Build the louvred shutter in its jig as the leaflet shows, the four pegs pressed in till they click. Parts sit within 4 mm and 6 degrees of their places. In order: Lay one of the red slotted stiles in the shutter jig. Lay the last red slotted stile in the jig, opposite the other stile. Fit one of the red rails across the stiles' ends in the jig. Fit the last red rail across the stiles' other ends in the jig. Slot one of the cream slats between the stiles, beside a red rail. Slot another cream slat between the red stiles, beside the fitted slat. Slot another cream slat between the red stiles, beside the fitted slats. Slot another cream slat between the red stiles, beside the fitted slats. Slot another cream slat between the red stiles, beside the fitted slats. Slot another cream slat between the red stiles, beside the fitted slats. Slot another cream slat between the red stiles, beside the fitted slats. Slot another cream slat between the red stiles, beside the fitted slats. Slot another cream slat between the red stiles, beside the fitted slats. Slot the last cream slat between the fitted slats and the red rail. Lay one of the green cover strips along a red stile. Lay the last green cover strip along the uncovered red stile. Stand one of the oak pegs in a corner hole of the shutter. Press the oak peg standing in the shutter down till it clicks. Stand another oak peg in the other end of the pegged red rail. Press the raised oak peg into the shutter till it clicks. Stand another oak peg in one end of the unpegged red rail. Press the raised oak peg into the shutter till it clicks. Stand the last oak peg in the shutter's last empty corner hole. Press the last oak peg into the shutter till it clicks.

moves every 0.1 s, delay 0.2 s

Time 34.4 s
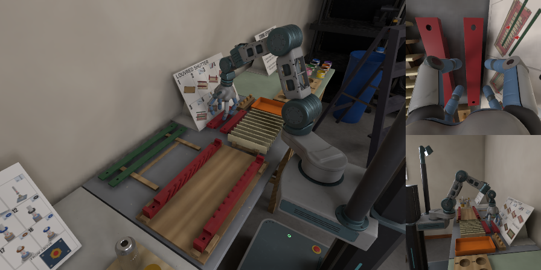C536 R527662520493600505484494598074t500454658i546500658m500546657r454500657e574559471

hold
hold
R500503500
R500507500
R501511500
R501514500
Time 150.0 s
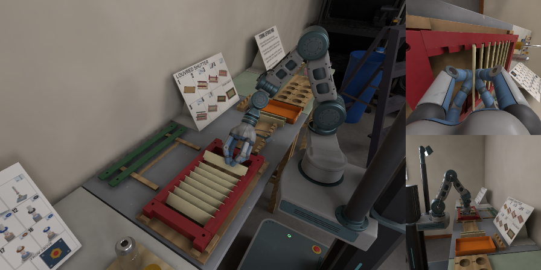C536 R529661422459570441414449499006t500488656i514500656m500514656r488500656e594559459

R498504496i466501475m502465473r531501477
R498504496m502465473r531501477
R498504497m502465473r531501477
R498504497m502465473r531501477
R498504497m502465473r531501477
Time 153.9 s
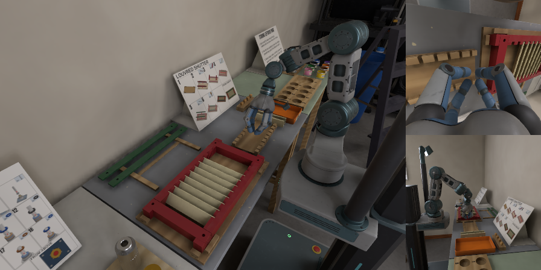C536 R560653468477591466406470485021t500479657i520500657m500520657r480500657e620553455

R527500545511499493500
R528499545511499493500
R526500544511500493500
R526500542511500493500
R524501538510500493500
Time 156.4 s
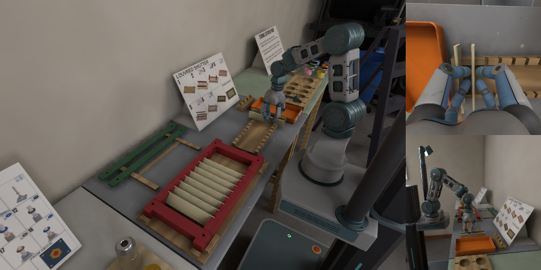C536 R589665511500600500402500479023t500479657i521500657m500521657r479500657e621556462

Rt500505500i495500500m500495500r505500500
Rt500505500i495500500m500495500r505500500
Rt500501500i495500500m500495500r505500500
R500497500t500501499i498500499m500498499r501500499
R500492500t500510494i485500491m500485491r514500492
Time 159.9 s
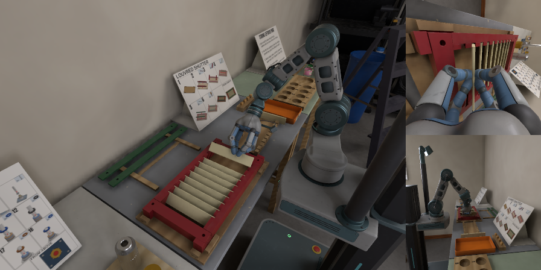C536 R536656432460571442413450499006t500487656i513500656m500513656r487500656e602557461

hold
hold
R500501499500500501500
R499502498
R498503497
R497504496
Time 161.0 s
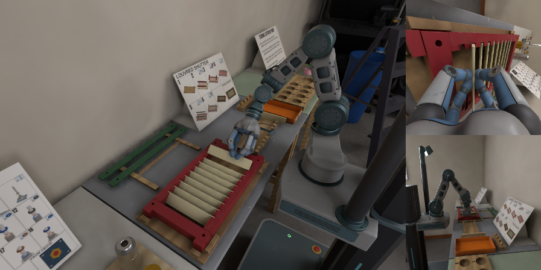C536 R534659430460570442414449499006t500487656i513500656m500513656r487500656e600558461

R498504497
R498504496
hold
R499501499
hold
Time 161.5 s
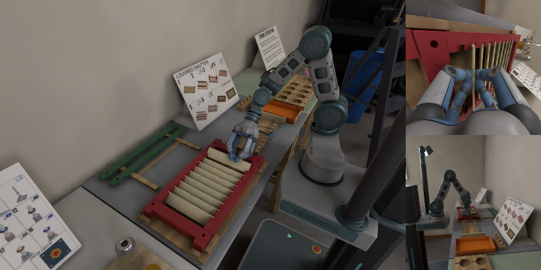C536 R533661428460571442414449499006t500487656i513500656m500513656r487500656e597559461

hold
Rt500518489i471499480m500471479r528499481
Rt500508496i487500493m500487493r512500493
Rt500499500i501500500m500501500r499500500
Rt500497500i503500500m500503500r497500500
Rt500496500i504500500m500504500r496500500
Rt500492500i508500500m500508500r492500500
Rt500491501i509500500m500510500r491500501
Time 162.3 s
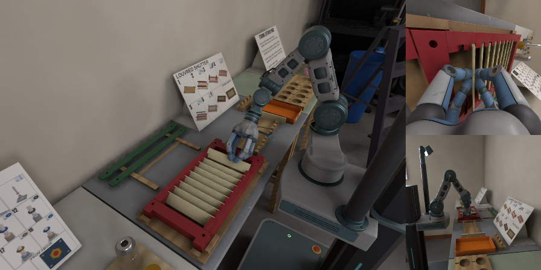C536 R533661428459571442414449499011t500485656i515500657m500515657r485500656e597559462

Rt500490501m500507500r494500501
Rt500491502i503500501m500503501r496500501
R502500502r497500501
R504498504t500497501i498500499m500498499r501500499
R509491512t500505498i490500495m500490495r511500495
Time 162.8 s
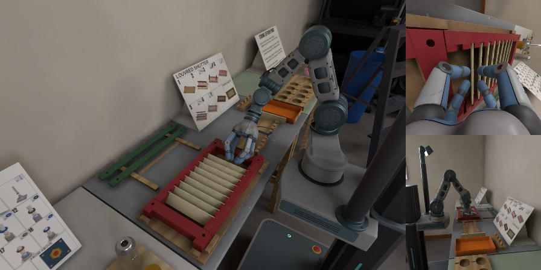C536 R532660428459571442414449499029t500477656i525500657m500525657r476500657e597558461

R514484522501500500500t500511495i482500491m500483491r519500491
R519482531503500498500t500517492i476500487m500476487r525500487
R523486538506500496500t500518490i474500483m500474483r526500483
R526492543508500495500t500491505i511500506m500510506r489500506
R528496545510499494500t500498502i499500501m500497500r501500501
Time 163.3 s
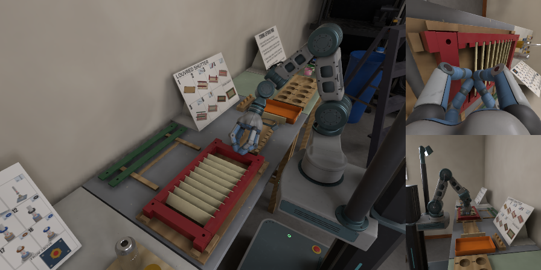C536 R539655436460572444413451498007t500485652i510500650m500511651r491500650e606556461

R528498546511499493500t500491505i509500506m500508505r491500506
R528500546511499492500t500503499i494500498m500494498r506500498
R529500547511500492500t500496502i505500503m500504503r494500503
R528500547511500493500t500497502i508500503m500507503r492500503
R528500546511499493500r490500504
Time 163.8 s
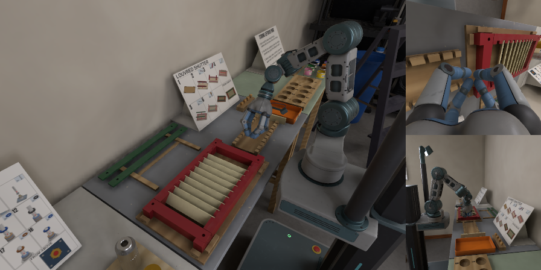C536 R555653460470585457408462490014t500481655i513500654m500515654r487500654e618554458

R528500546512499492500
R528500546512500492500i503500501
R529500546512500493500
R528500546511499493500e507503502
R528500546511499492500
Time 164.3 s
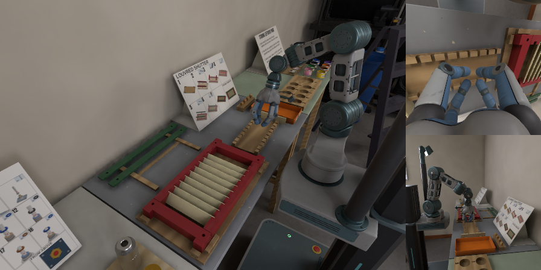C536 R571653484482595474404477483024t500478657i521500657m500521657r479500657e623553457

R528500545512500493500
R526500544512500493500
R523502538510500494500
R518505530508500495500
R512511520506500496500
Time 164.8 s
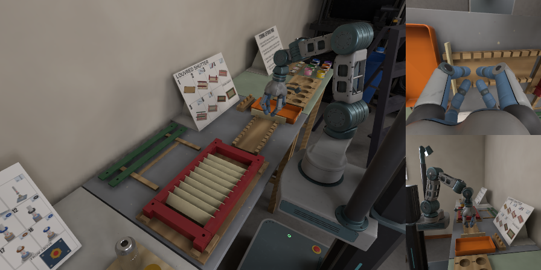C536 R587653508494599492403492479024t500478657i521500657m500521657r479500657e625555459

R506515511
R502514505
R500508502
R499503500501500499500
R499501500
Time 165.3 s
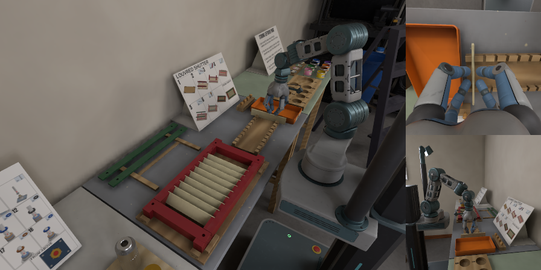C536 R594658517499600499402499479024t500478657i521500657m500521657r479500657e623556463

hold
hold
R500502500
R500506500
R500510500
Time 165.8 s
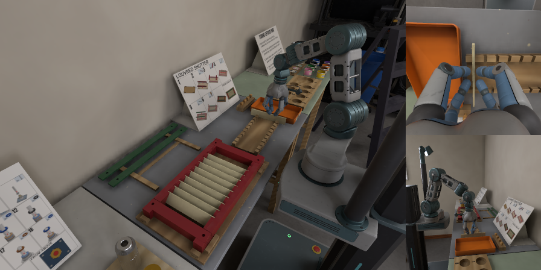C536 R594659518500600500402500479024t500478657i521500657m500521657r479500657e623556463

R499512500
R499510499
R500506499501499500500
R500502500
R500500500500500500500
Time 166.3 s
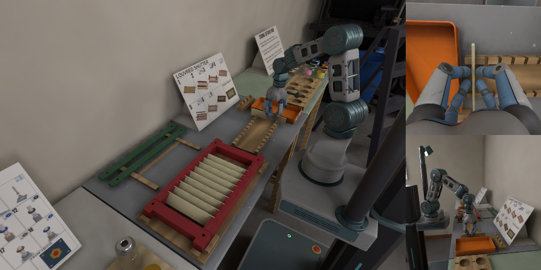C536 R593664517500600500402500479024t500478657i521500657m500521657r479500657e621557465

hold
Rt500504500i496500500m500496500r505500500
R500500500
Rt500504500i496500500r505500500
Rt500504500i496500500m500496500r505500500
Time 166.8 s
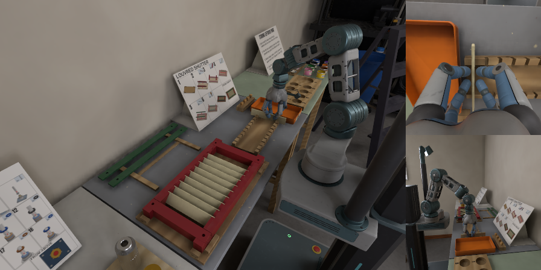C536 R593665517500600500402500478023t500479657i521500657m500521657r479500658e621557465

Rt500504500i496500500m500496500r505500500
Rt500505500i496500500m500496500r501500500
Rt500504498i493500497m500494497r508500496
Rt500512493i480500488m500480488r522500487
Rt500520486i468500477m500468477r534500476
Rt500522485i466500474m500466474r535500473
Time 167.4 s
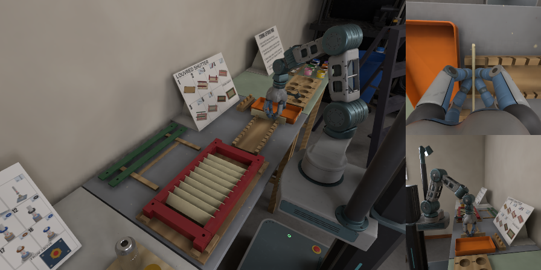C536 R593665517500600500402500478011t500486657i515500657m500515657r486500658e621557466

Rt500520486i467500475m500467475r534500474
R500497500t500520487i468500476m500468476r533500475
R500492500
R499482500
R498473498
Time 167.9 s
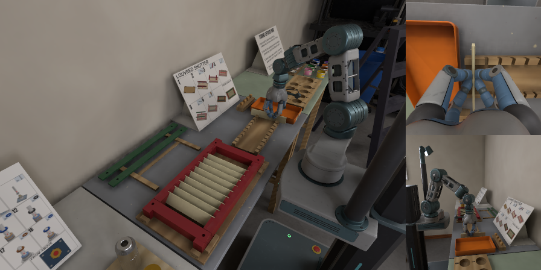C536 R594664517500600500402500478007t500488655i513500656m500513656r488500656e621557465

R496471492498500501500
R492476485496500502500
R485485476493500504500
R478494467491500505500
R475499460489501506500
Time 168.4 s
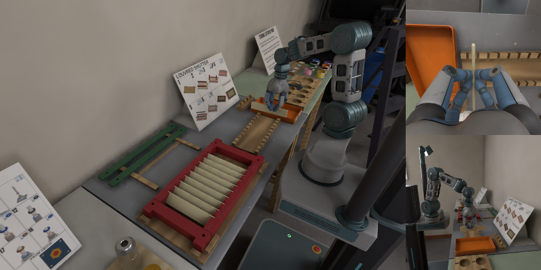C536 R591651513498600497402497478007t500488655i513500656m500513656r488500656e624555459

R473501456487501507500
R473501454487500508500
R472501454487500508500
R471501454487501508500e497502504
R471502454487501508500
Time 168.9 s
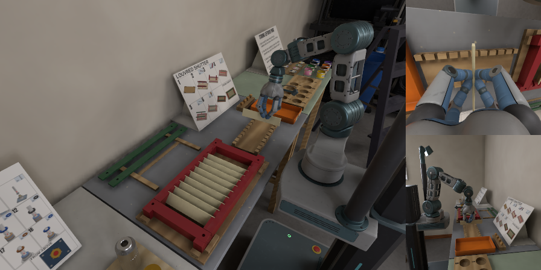C536 R576651491486597478404481481007t500488655i513500656m500513656r488500656e624553457

R473502454487501508500
R472501454487500508500
R471501454487500508500
R471502454487501508500t500519488
R472502454487501508500
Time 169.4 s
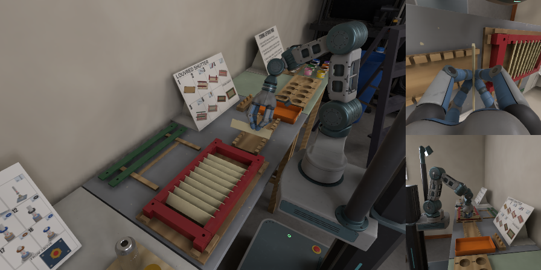C536 R559651467473587459407465488007t500488655i513500656m500513656r488500656e621554458

R473502456488501508500
R477504462490500507500
R481507468492500505500
R485510476495501503500
R489511483
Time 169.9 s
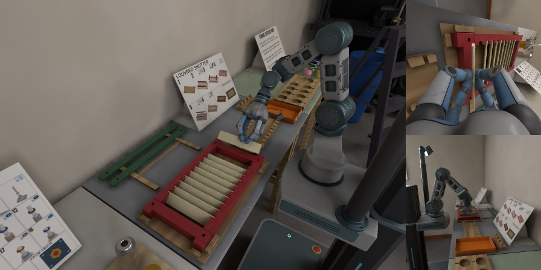C536 R544652445462573444412452497007t500488655i513500656m500513656r488500656e612555461

R494508490499500501500
R497505495
hold
R500501499
Ri467501476m500467476r533501475
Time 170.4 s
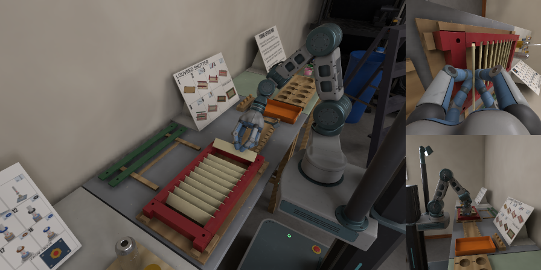C536 R540656439460571442414450499007t500488655i513500656m500513656r488500656e605557463

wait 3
R500501499500501500500
R499502498
R498503497
R498504497
R498504497
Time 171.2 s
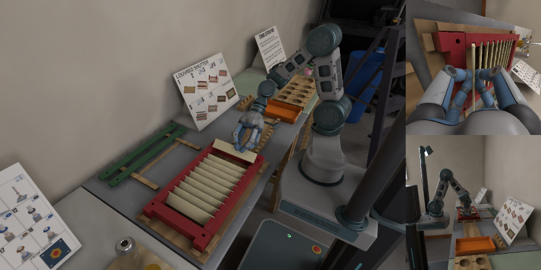C536 R540657438459571442414450500007t500488655i513500656m500513656r488500656e605557463

R498504497t500518489i467501475m500467475r533501475
R498504497
R498503498
R499501499
hold
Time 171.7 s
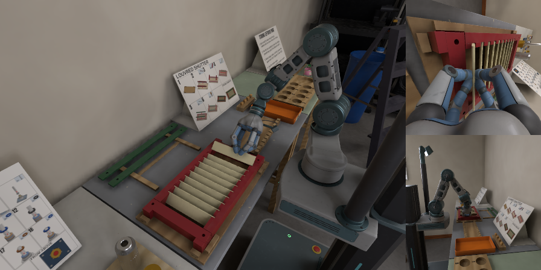C536 R539659436459571442414450499007t500488655i513500656m500513656r488500656e602558464

Ri467501475r533501475
Rt500517490i470501478m500470478r531501478
Rt500508496i485501492m500485492r515501492
Rt500499500i501500500m500501500r499500500
Rt500497500i503500500m500503500r497500500
Rt500496500i504500500m500504500r496500500
Rt500491500i507500500m500507500r489500500
Rt500489501i508500500m500508500r487500500
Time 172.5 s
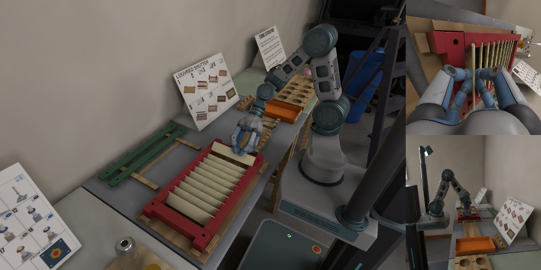C536 R538659436459571442414450499012t500485656i516500657m500516657r486500657e602558464

Rt500488502m500507500r486500501
Rt500489504i503500501m500503501r487500503
R501501502t500492503i500500501r492500503
R502499504t500498501i492500497m500492497r501500500
R502494508t500496501i496500498m500496498r500500501
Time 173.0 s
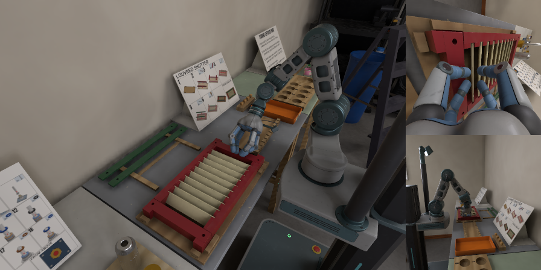C536 R538659436459570442414449499027t500479655i525500657m500525657r478500654e602557464

R500488513502500499500t500489502i508500500m500507500r491500502
R489486513504500498500t500483502i520500502m500519502r482500502
R475489510506500496500t500485501i520500502m500520502r482500502
R460494508508500494500t500491500
R451497505509499493500e467504498
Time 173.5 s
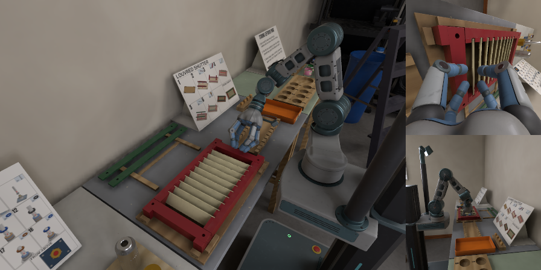C536 R538654441460573444413451498043t500467657i529500657m500529657r470500657e605556462

R446498503511499492500e461507497
R445499503511500492500
R444499503511500493500
R443500503512500493500
R444499503512500493500
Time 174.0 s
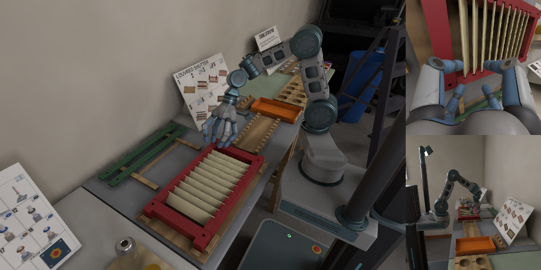C536 R513653445473586456407465490065t500458657i542500658m500542658r459500658e587558462

R444499503512500493500
R444500504511500492500
R444500503511500492500
R444501503512500493500
R444500504512500493500
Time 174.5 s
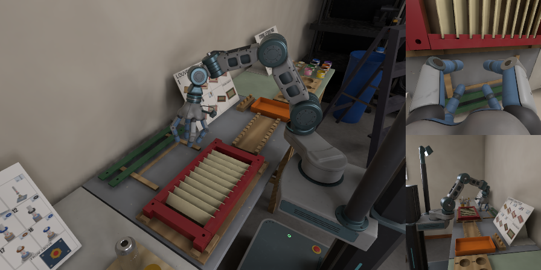C536 R483652449487596474403482484065t500458657i542500658m500542658r458500658e557566458

R448502504511499493500
R454506503510499494500
R466512502508500496500
R478519501505500498500e476533489
R488523502503500499500
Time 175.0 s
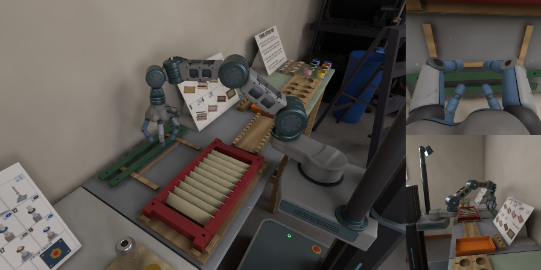C536 R456654452502600492402500481065t500458657i542500658m500542658r458500658e526582450

R494523503
R498517501
R500510501
R500504500
hold
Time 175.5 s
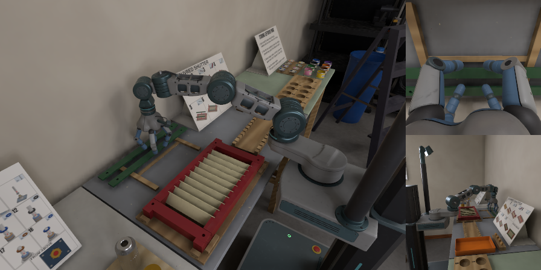C536 R450664453505600497402504482065t500458657i542500658m500542658r458500658e518594447

hold
hold
R500503501
R500506501
R500510500
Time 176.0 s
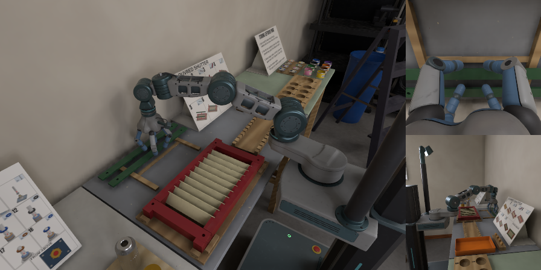C536 R450665453504600497402503482065t500458657i542500658m500542658r458500658e518594447

R500512500
R500510500
R500506500
hold
hold
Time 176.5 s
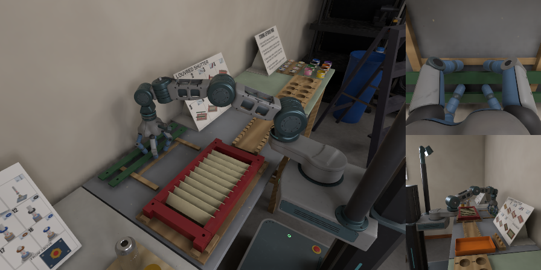C536 R450670453504600497402504482065t500458657i542500658m500542658r458500658e518596447

hold
Rt500511500i487500500m500488500r512500500
hold
Ri492500500m500492500r508500500
Rt500503499i495500498m500494498r506500498
Rt500505498i490500496m500490496r510500496
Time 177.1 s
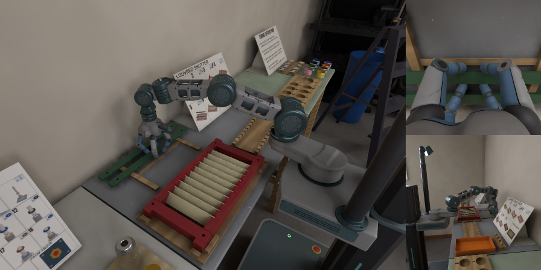C536 R450671453504600497402504482048t500467657i533500658m500534658r467500658e518596447

Rt500508497i486500494m500486494r514500494
R500499500
R500496500
R500489500m500489496r511500496
R501479500
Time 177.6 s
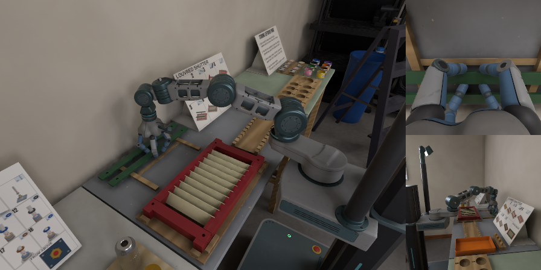C536 R450670453504600497402504482044t500468657i531500657m500531657r469500657e518596447

R504471497
R508470494
R515476488e515481499
R524485482e524479499
R533491476e531477498
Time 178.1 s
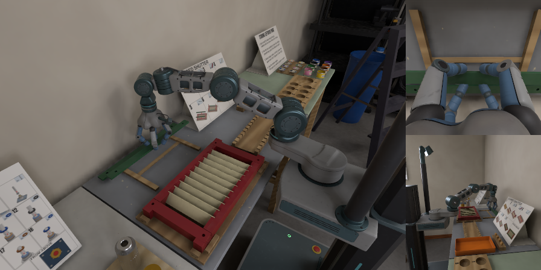C536 R452658451504600497402503482044t500468657i531500657m500531657r469500657e520590446

R537495472
R539497469
R540498468
R540498469
R538498471
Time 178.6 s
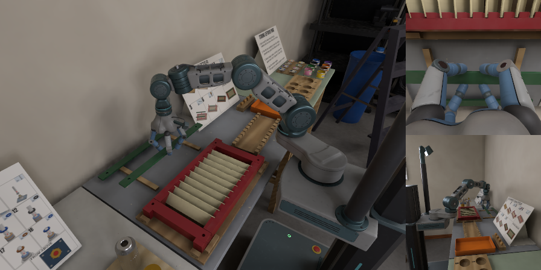C536 R469655436503600498402503482044t500468657i531500657m500531657r469500657e536578443

R534499473
R529500477
R522503483e515497497
R514508490
R507509495
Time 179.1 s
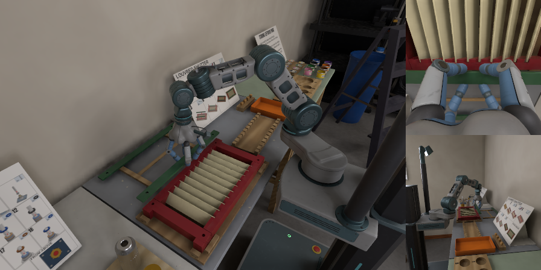C536 R487654422503600498402503482044t500468657i531500657m500531657r469500657e551568439

R502506498
R500503500
Rt500507497i488499495m501489496r511499496
R500501500
Ri488499495m501489496r511499496
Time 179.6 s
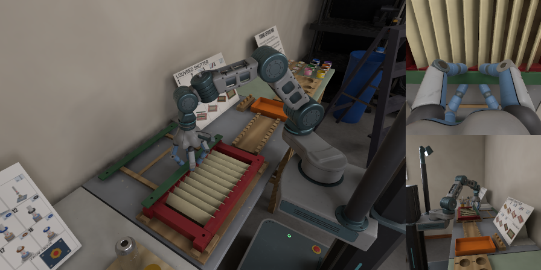C536 R489657419504600497402503482044t500468657i531500657m500531657r469500657e553569438

Ri488499496m501489496r511499496
Ri488499496m501489496r511499496
Ri488499496m501489496r511499496
R500501500i488499496m501489496r511499496
R500503501501499501500i488499496m501489496r511499496
R500505501501499502500i488499496m501489496r511498496
R500505500i488498495m501489496r511498496
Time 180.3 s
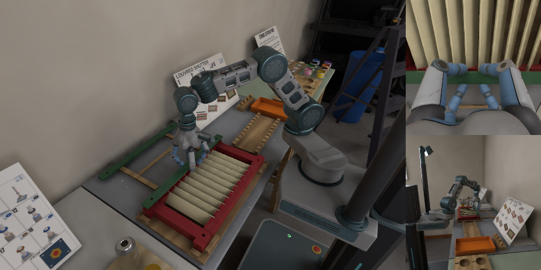C536 R489658419504600497402503481044t500468656i531500657m500531657r469500657e553569438

R500505500i488498495m501489496r511498496
R499506500i488498495m501489496r511498496
R500506500i488498496m501489496r511498496
R500504500i488498496m501489496r511498496
R500502500i488498496m501489496r511498496
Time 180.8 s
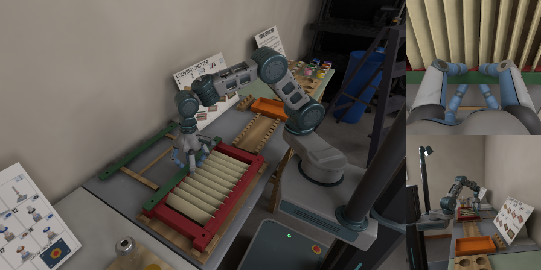C536 R489661420503600498402502481044t500469656i531500657m500531657r469500657e553570438

Ri488498496m501489496r511498496
Ri488498496m501489496r511498496
R500501500501500500500i488498496m501489496r511498496
Ri488498496m501489496r511498496
Ri488498496m501489496r511498496
Rt500505499i492499498m501493498r507499498
